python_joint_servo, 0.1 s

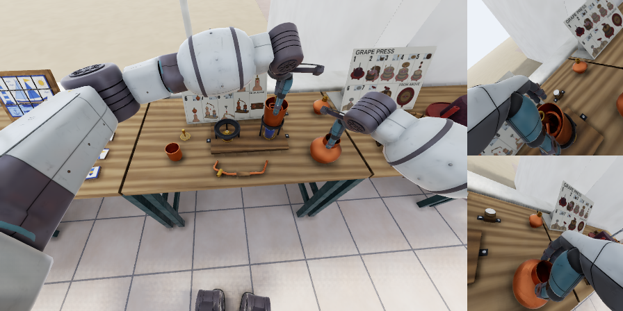R joints 65 60 -47 119 32 -89 77, 681 -352 110, 0 0 -100, 86 -51 0, 52, tips 21 20 153, 34 92 155, 9 93 154. L joints 103 20 -79 97 46 -82 65, 770 -119 212, -1 0 -100, -98 18 1, 104, tips 22 5 153, 34 -120 155, 9 -121 154. Torso joints 456. Base. Head 5 55. Camera 201 6 623, 58 5 -82, 9 -100 0
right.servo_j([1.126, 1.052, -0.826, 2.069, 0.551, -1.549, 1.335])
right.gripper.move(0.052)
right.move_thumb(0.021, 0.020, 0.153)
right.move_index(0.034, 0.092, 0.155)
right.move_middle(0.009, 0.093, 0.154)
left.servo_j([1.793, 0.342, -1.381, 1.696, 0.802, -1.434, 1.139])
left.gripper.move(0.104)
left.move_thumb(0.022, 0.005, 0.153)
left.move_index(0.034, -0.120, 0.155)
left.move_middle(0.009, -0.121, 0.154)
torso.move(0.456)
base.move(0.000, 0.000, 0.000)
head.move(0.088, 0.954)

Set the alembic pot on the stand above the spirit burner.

right.servo_j([1.142, 1.058, -0.815, 2.085, 0.575, -1.567, 1.322])
right.gripper.move(0.037)
right.move_thumb(0.023, 0.044, 0.149)
right.move_index(0.032, 0.080, 0.153)
right.move_middle(0.009, 0.080, 0.151)
left.servo_j([1.824, 0.343, -1.365, 1.702, 0.835, -1.460, 1.131])
left.gripper.move(0.105)
left.move_thumb(0.021, 0.005, 0.153)
